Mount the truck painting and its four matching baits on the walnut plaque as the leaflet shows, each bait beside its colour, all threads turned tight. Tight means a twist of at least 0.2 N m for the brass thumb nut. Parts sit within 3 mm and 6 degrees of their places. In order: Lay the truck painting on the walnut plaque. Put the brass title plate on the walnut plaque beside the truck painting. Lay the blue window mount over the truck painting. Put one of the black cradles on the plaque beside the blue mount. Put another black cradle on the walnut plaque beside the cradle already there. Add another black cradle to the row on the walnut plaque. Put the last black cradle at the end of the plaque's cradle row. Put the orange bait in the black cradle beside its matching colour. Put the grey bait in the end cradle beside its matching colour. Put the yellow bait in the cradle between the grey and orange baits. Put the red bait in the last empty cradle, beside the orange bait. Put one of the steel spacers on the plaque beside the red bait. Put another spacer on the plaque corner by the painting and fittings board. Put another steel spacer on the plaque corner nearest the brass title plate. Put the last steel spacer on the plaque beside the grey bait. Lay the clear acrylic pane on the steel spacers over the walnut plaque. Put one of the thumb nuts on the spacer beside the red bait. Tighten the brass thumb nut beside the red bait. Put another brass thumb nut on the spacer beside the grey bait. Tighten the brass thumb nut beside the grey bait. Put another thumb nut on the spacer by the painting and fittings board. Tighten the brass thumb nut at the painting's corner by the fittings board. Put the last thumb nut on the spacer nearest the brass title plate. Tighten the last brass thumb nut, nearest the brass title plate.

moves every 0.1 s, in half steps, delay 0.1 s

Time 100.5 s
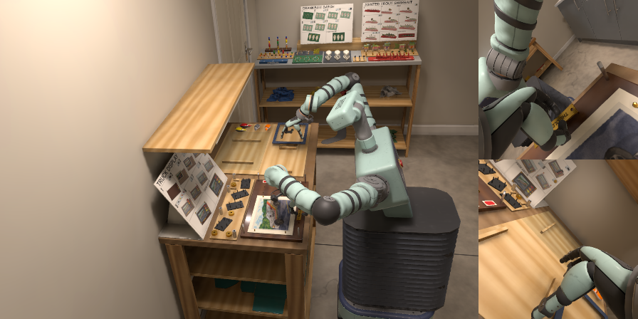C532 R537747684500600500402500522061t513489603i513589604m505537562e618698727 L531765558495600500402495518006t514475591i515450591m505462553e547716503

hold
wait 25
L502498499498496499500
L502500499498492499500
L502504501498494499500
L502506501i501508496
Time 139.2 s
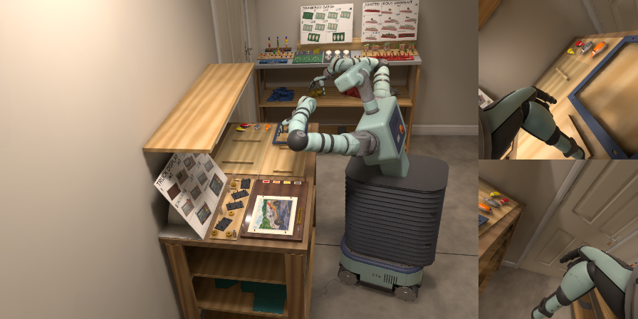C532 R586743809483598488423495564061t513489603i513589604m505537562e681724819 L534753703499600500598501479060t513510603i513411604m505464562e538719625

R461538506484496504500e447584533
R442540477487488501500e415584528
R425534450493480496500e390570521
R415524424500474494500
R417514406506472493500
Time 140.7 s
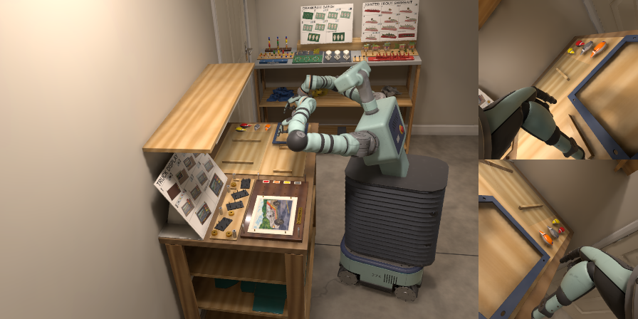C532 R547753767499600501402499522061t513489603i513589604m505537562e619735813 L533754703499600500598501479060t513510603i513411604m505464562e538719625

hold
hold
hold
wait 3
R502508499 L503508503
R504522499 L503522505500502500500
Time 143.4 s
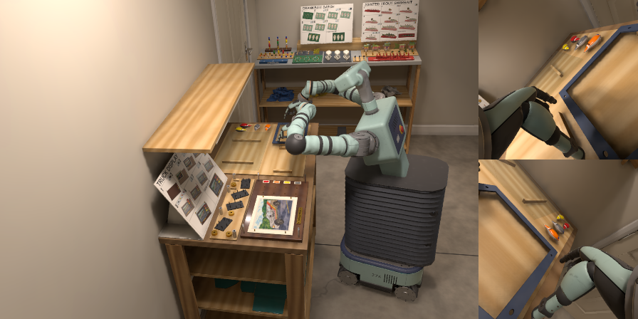C532 R548762767499600500402499522061t513489603i513589604m505537562e620740814 L533762704499600500598501479060t513510603i513411604m505464562e537724627

R502526499 L502524501499502502500
R501528498 L501526502
R501522496 L503522505
R500510492 L504512507
R501500490 L506500508
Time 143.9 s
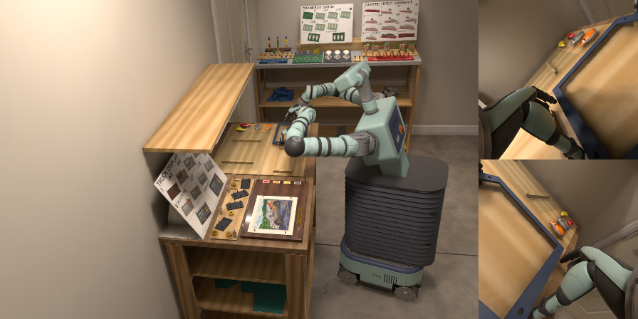C532 R547768766499600500402499522061t513489603i513589604m505537562e620744814 L533768705498600500597502478060t513510603i513411604m505464562e535727628

R500496492 L505496505
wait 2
Lt502501500
Rt502500500
R502498494t503500500 L504496501i502499500
L503496503
R502496494 Lt503500500
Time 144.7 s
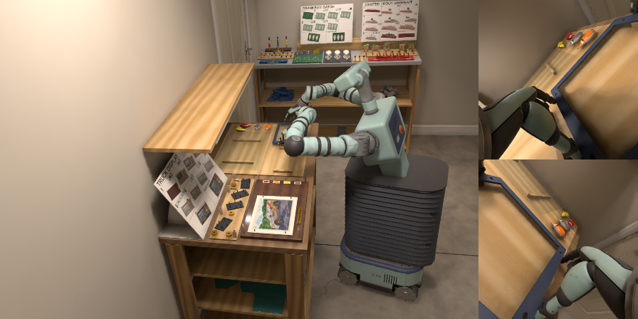C532 R547769765499600500402498522061t511489603i512589603m505537562e619744814 L534768706498600500598502478061t511511603i512411604m505464562e535727629

R502496494t504500500i502500500 L503498503
Rt505500500i503499500 Lt504501500i503500500
R502496492i503497501 L505496504
Rt506500500i503496501 L505496505t505501500
R502494494i503495502 L503494503t506501500
R502484494i504494502 L503484503i505500501
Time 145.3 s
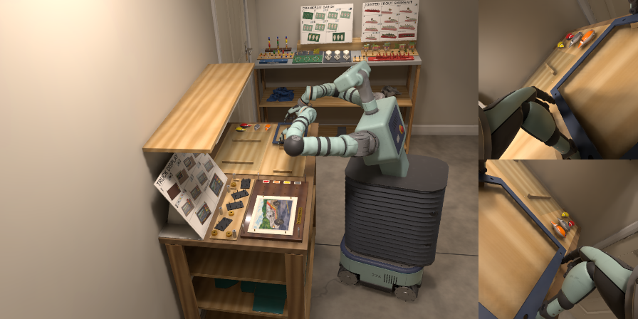C532 R547768765498600500402498522060t510489603i511586603m505537562e619744814 L534768706498600500598502478060t510511603i511411603m505464562e535727629

R502472492t508501500i504494502 L503472503t507501500
R502462492t509501500i504493502 L503460503
R502454492i505492502 L505454504t508500500
R500452492t507502500i505492502 L505452505i505499500
R500454492t507504500i505492502 L503454505t509500500
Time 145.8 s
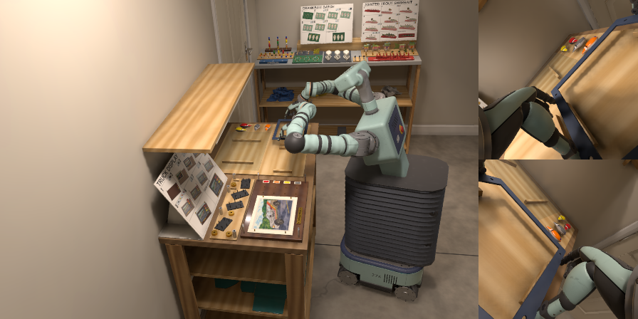C532 R547760765498600501402498522059t512488602i512582605m505537562e618737813 L534760706498600500598502478061t510511603i512412604m505464562e537721629

R502460492t507505501i505492502 L503460503t510500501i506499500
R502470492t509505501 L505468504t511499501
R502482492t507504501
Rt504505501i505494502 Li506496499
Rt501505501 Lt511497501
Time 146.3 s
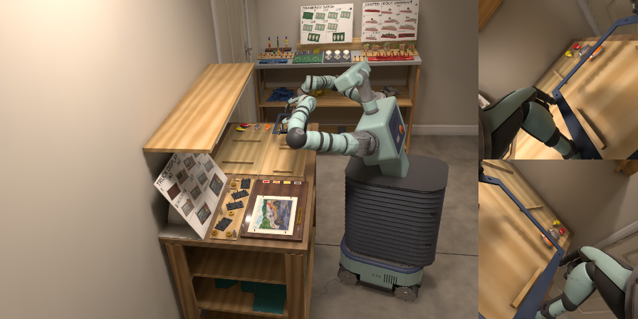C532 R547753765498600501403498522057t512489602i512580606m505537562e618734812 L534753706498600500597502478061t511512602i512413605m505464562e538718629

Rt505504501
Lt511497501i506496499
Rt503502500i506494501 B499503500
Rt506502500i506495501 Li505496499 B498508500
Rt504501500 Lt511497501i505496499 B497514500
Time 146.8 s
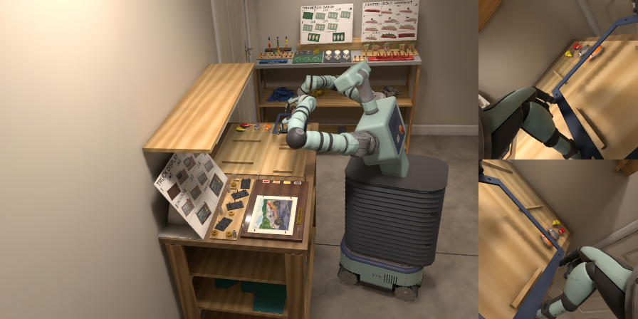C532 R547753765498600500403498523053t511493602i512580606m505537562e618733811 L534753706498600500597502478061t512511603i513411604m505464562e537718627

Rt505501500 B495521501
Rt502501500 Lt511498500 B493527501
Rt506501500i507495501 B492533501
Rt505501500 B490538501
Rt506501501 Li504498500 B489543501
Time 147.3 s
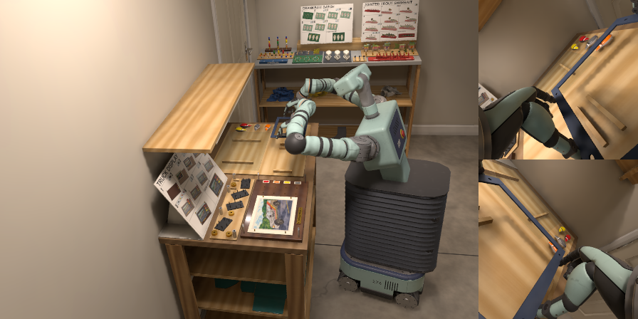C532 R543753750498600500403498523053t511493602i513580606m505537562e614733794 L531753690498600500598502478060t512510603i513410603m505464562e534718611

Rt504501501 Lt509499500 B488548501
Rt505501501 Lt507498500i504499500 B487552501
Rt505501500 Lt506498500 B486556501
Lt508498500 B485560501
Ri506494502 Lt503498500 B484563502
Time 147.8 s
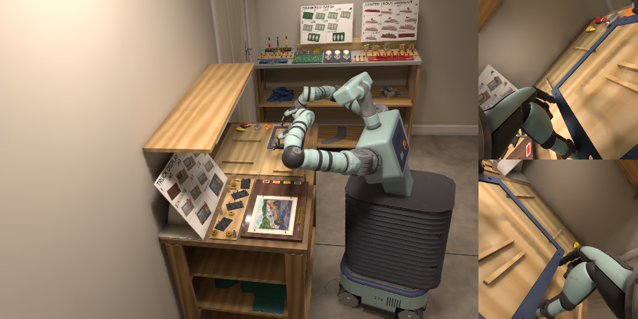C532 R537753720498600500403498523053t513493603i513580606m505537562e607733764 L524753661498600500598502479060t510509603i512410603m505464562e528718580

Lt506499500 B484565502
Li505500500 B483567502
Rt503502501 Lt508499500 B483568502
Rt504502501i505496501 Lt508498500i506500500 B483569501
Rt506501500i505497500 B482569501
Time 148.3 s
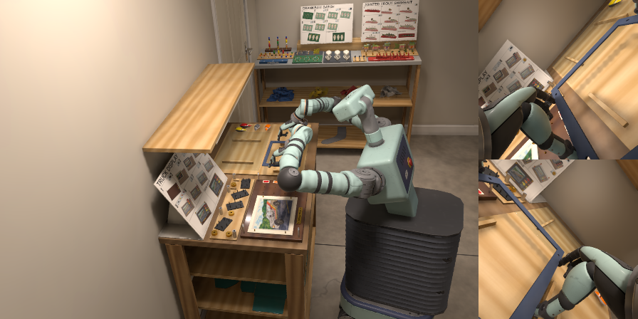C532 R529753682498600501402498522052t513493603i514579607m505537562e598733726 L516753622498600500598502480059t509509602i512410603m505464562e520718542

Rt504501500i505498501 Li506500501 B482569502
Ri505499500 Lt508498501 B483568502
Li506502501 B484566502
Ri505499500 Li506504501 B484563502
Rt505500500 B485560501
